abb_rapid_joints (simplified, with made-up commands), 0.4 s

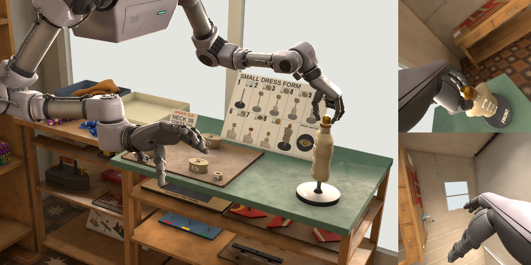R joints -40 14 138 97 17 -132, 380 -298 401, 80 -52 -32, 58 49 65, 96, tips 15 -12 123, 26 105 124, 5 106 125, -16 106 122, -40 102 103. L joints -7 37 108 25 -62 20, 458 450 288, -1 -1 -100, -99 -13 1, 32, tips 15 -24 124, 23 -71 125, 5 -71 125, -11 -40 66, -27 -37 59. Torso joints 711. Base. Camera 938 -1163 896, -47 80 -38, 86 52 2
T_ROB_R: MoveAbsJ [-40.1,14.2,138.1,96.9,17.3,-132.3], v10, fine, tool0;
T_ROB_R: g_MoveTo 96.0;
T_ROB_R: Set_thumb [15.0,-12.1,123.1];
T_ROB_R: Set_index [25.9,105.4,124.4];
T_ROB_R: Set_middle [5.0,106.4,125.3];
T_ROB_R: Set_ring [-16.1,106.2,121.7];
T_ROB_R: Set_little [-39.7,102.0,103.2];
T_ROB_L: MoveAbsJ [-7.1,37.1,107.6,25.3,-62.1,20.5], v10, fine, tool0;
T_ROB_L: g_MoveTo 32.3;
T_ROB_L: Set_thumb [14.8,-23.5,124.4];
T_ROB_L: Set_index [22.6,-70.8,125.4];
T_ROB_L: Set_middle [5.0,-70.8,124.8];
T_ROB_L: Set_ring [-11.3,-40.1,65.7];
T_ROB_L: Set_little [-27.0,-37.3,59.2];
Set_torso [711.4];
Set_base [0.0,0.0,0.0];

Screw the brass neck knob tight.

T_ROB_R: MoveAbsJ [-40.0,14.2,138.1,96.9,17.3,-132.2], v10, fine, tool0;
T_ROB_R: Set_thumb [15.0,-12.0,123.1];
T_ROB_R: Set_ring [-16.1,106.2,121.8];
T_ROB_L: MoveAbsJ [4.4,15.9,99.4,-16.9,-86.5,61.8], v500, fine, tool0;
T_ROB_L: Set_thumb [14.7,-23.6,124.4];
T_ROB_L: Set_index [23.1,-70.7,125.4];
T_ROB_L: Set_middle [5.0,-70.7,124.8];
T_ROB_L: Set_ring [-11.5,-40.2,65.4];
T_ROB_L: Set_little [-27.0,-37.3,59.3];
Set_base [0.1,0.1,0.0];
